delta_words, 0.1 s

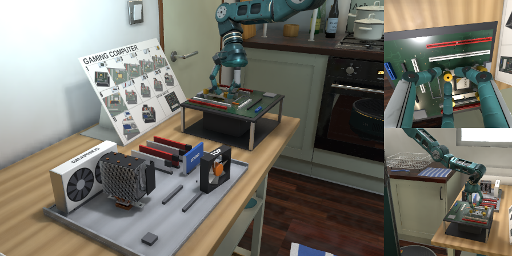R 114 345 1065, -12 99 3, -37 -7 93, 31, tips 0 -24 153, 21 12 152, -20 12 152. Base. Camera 488, 0 41 91, 100 0 0

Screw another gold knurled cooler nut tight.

R up 1 near 1 tipaway 1 ccw 28 tipleft 4 open 1t500500500i500500500m500500500 B500500500
